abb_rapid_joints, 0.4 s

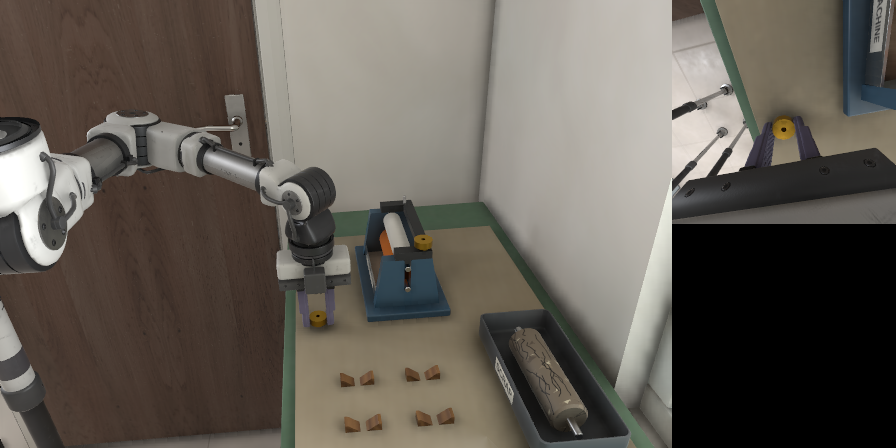R joints -76 87 98 129 -82 -85 48, 605 73 32, 0 0 -100, 98 -19 0, 28. Torso joints 633. Base. Camera 463 -614 583, 22 85 -48, 96 -28 -5
MoveAbsJ [-76.0,86.9,98.4,128.6,-82.3,-85.1,48.1], vmax, fine, tool0;
g_MoveTo 28.2;
Set_torso [633.0];
Set_base [0.0,0.0,0.0];

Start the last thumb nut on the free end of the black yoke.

MoveAbsJ [-76.2,89.6,89.6,129.6,-89.7,-90.2,14.0], vmax, fine, tool0;
g_MoveTo 18.2;
Set_torso [629.1];
Set_base [-0.1,0.2,0.0];
